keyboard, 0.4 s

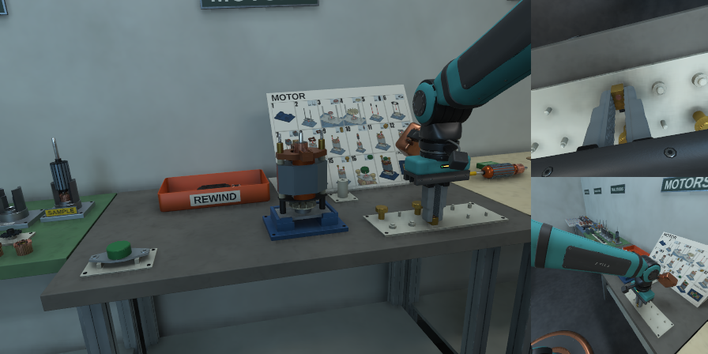R 323 287 657, 0 100 0, -99 0 -17, 12. Base. Camera 313, -2 28 96, 100 6 0

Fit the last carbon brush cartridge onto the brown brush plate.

> a10 r26 x12
